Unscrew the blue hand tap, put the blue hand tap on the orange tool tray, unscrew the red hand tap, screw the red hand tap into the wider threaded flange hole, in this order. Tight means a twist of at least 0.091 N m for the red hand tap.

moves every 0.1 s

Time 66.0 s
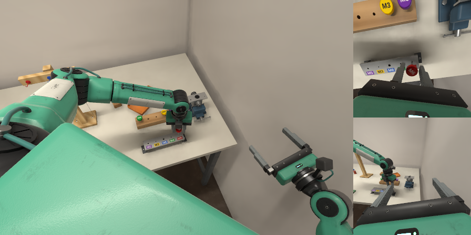C555 R571632324461515591588477541110e588653186 L504700368500600500600500497039e421605350

L500498499500551500500
L500499499500552500500
L501498499500548500496
L500499498500529500500
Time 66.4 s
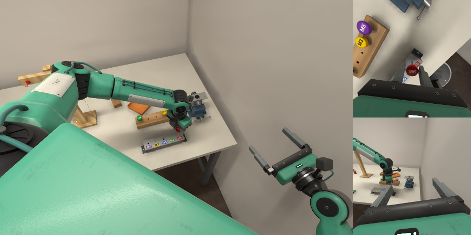C555 R571632324461515591588477541110e588653186 L504699368500600500566500425035e422602352

L500499499500506500487
L500499499500478500500
L500499499500456500500e499506497
L500499499500446500500
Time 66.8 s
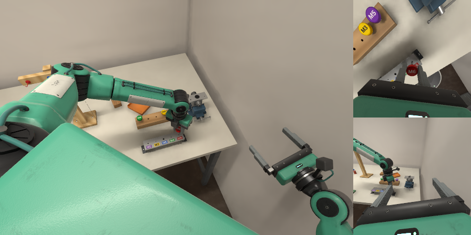C555 R571632324461515591588477541110e588653186 L504699368500600500586500449029e422602352

L500499499500444500500
L500499499500445500500
L500499499500445500500
L500499499501445499500
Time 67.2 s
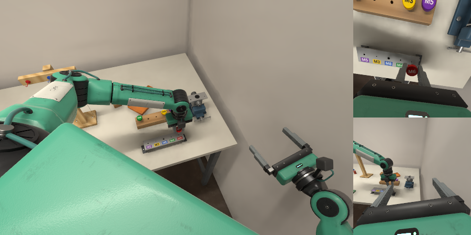C555 R571632324461515591588477541110e588653186 L504699368500600500592500540029e420607349

L501499499501446500500
L501499499500446500500e500509494
L501499499500446499500
L501499499500445499500
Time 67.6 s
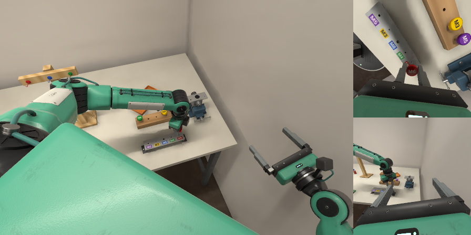C555 R572632324461515591588477541110e588653186 L504699368500600500533500594029e419612346

L501499499500445499500
L501499499500445500500
L501499499501445500500
L501500500501445500500e501511492
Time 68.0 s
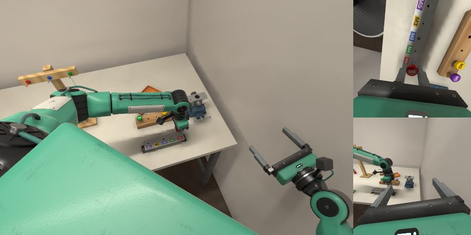C555 R572632324461515591588477541110e588653186 L504699368500600500452500588029e419617342

L501500500500445499500
L501500500500445499500
L501500500501445500500
L500500500501446500500
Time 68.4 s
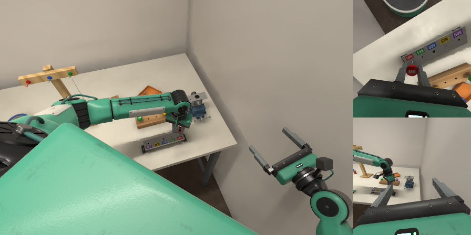C555 R572632324461515591588477541110e588653186 L504699368500600500403500524029e419623337

L500500500500446499500
L500500500500445499500e503514488
L500500500501446500500
L500500500501446500500
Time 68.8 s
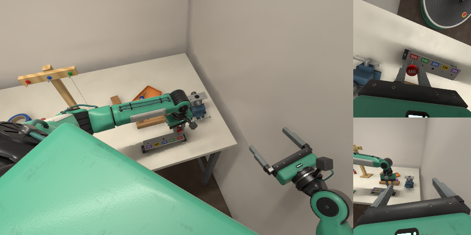C555 R571632324461515591588477541110e588653186 L504699368500600500417500444029e420629331

L499499500500445500500
L499499499500445500500
L499498499501445500500e508515484
L499498499500445500500
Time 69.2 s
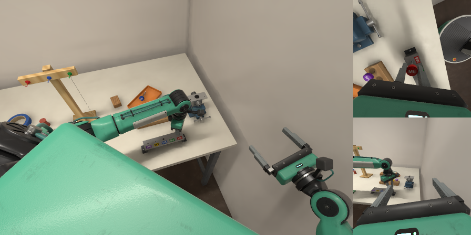C555 R571632324461515591588477541110e587653186 L504699368500600500476500403029e422637324

L499497498500450500500
L499497498500469500500
hold
L499498498500499500500
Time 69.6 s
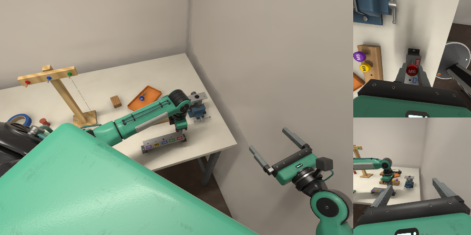C555 R571632324461515591588477541110e587653185 L504699368500600500524500403029e425641318

hold
L499498498500504500510
L499498498500524500500e494491512
L499498499500544500500
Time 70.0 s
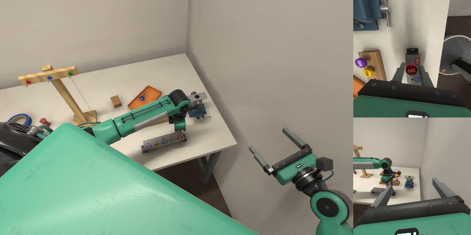C555 R571632324461515591588477541110e588653186 L504698368500600500510500401039e424640320

L499500500500553500500
L501501500500554500500e493482520
L500500499500555500500
L500499499500554500500
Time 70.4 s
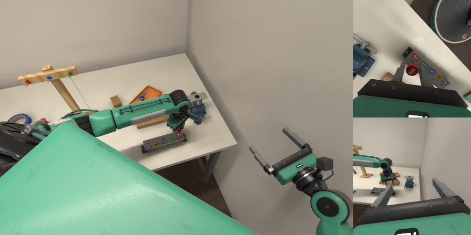C555 R572632324461515591588477541110e588653186 L504699368500600500427500432039e420632328

L500499499500554500500
L500499500500554500500
L500499499499554500500e499483516
L499499499499554500500
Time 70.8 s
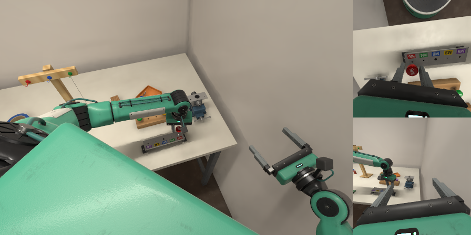C555 R571632324461515591588477541110e588653186 L504699368500600500400500498039e419625335

L500499500500554500500
L500499499500554500500
L500498499500555500500
L500498499500555500500e502485513
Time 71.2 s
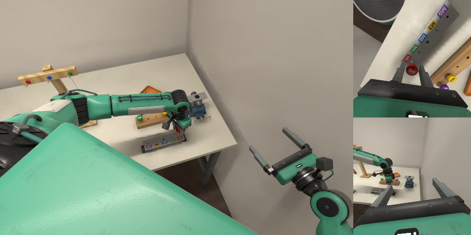C555 R571632324461515591588477541110e588653186 L504699368500600500438500579039e418620340

L500499499500554500500
L500499500500554500500
L500499499500554500500
L500498499500554500500
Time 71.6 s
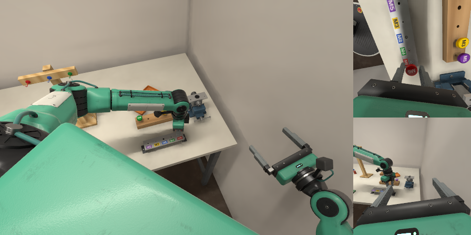C555 R571632324461515591588477541110e588653186 L504699368500600500506500600039e419614344

L500499498500554501500
L500499499500554501500e505487510
L500498500500554500500
L500498500500554500500
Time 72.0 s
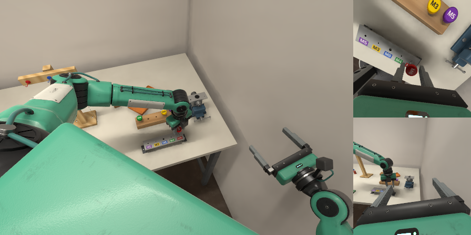C555 R571632324461515591588477541110e588653186 L504699368500600500584500555039e420609348

L500499499500554500500
L500499498500555500500
L500499499500555500500
L500499499500554500500e505488508
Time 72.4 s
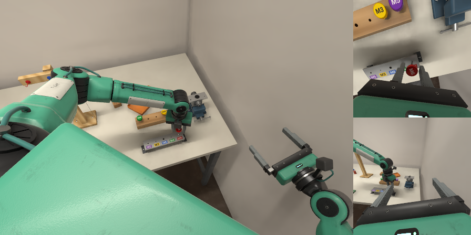C555 R571632324461515591588477541110e588653186 L504699368500600500597500475039e421605351

L500498499500553500500
L501498499500550500496
L501499499500531500500
L500499499500506500488
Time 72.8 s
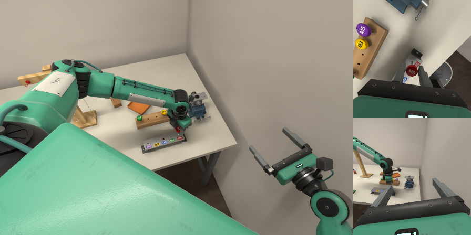C555 R571632324461515591588477541110e588653186 L504699368500600500568500427029e422601353

L499499499500478500500
L499499499500456500500
L499499498500447500500
L500499498500444500500
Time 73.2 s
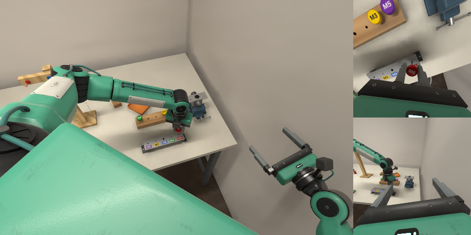C555 R571632324461515591588477541110e588653186 L504699368500600500596500472029e421604351

L500499498500445499500e499509495
L501499498500445499500
L501499498500445500500
L501499498500446500500
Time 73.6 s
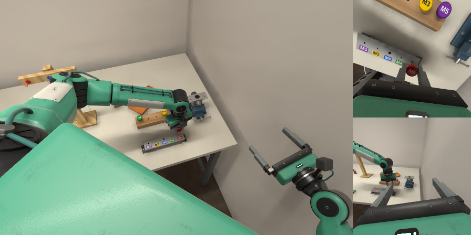C555 R571632324461515591588477541110e588653186 L504699368500600500579500561029e420608348

L501499498500445499500
L502499498500445499500
L502499499500446500500
L502499499500445500500e501511493
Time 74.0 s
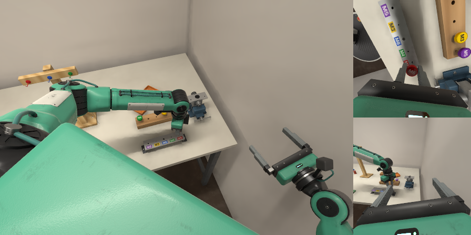C555 R572632324461515591588477541110e588653186 L504699368499600500508500600029e419613345

L502499499501445499500
L502500500501445499500
L502500500500446499500
L502500500500445500500
